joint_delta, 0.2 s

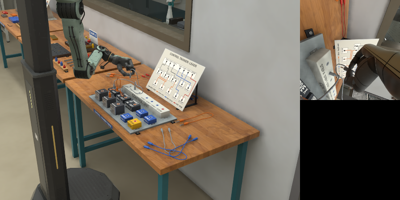R joints -49 12 84 -67 -95 15, 523 172 136, 7 -86 -50, 100 8 0, 0, tips 24 42 129, 25 66 131, 8 54 75, -14 52 67. Torso joints 695. Base. Camera -572 -1848 1078, 47 76 -44, 85 -52 1

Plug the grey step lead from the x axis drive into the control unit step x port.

R501501483504508514500t501509495i502491495m500500500r500500500 B500500500
